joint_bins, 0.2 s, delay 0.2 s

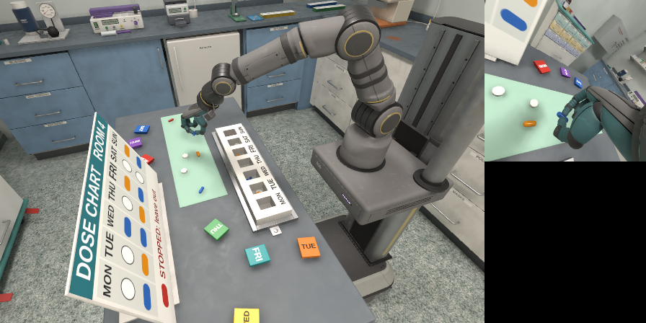R joints -3 25 -26 95 -4 27 25, 552 -186 62, 0 0 -100, 78 -63 0, 0, tips 15 29 90, 16 45 91, 5 36 56. Torso joints 496. Base. Camera 607 486 536, -22 -71 -67, -95 31 -2

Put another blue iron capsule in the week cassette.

93 102 115 162 78 137 190 0 128 128 128 128 128 128 128 128 128 128 128 128 128
